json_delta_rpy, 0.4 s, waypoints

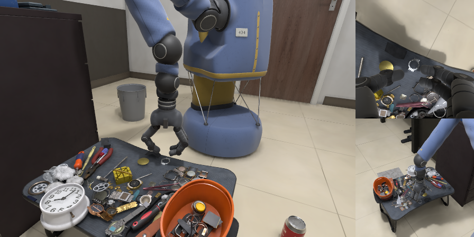R 496 -572 303, 0 0 -100, 40 92 0, 33, tips 0 -34 160, 15 21 160, -15 21 160. Camera 1090 -769 717, -85 34 -40, 36 93 3

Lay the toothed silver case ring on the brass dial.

{"arm": {"position": {"x": 4.7, "y": 12.2, "z": -7.7}, "rotation": {"roll": 0.3, "pitch": -0.1, "yaw": -15.5}, "grip": 0.13, "thumb": {"thumb_x": 0.0, "thumb_y": 10.9, "thumb_z": -1.7}, "index": {"index_x": 0.0, "index_y": -3.3, "index_z": -0.1}, "middle": {"middle_x": 0.0, "middle_y": -3.3, "middle_z": -0.1}}}
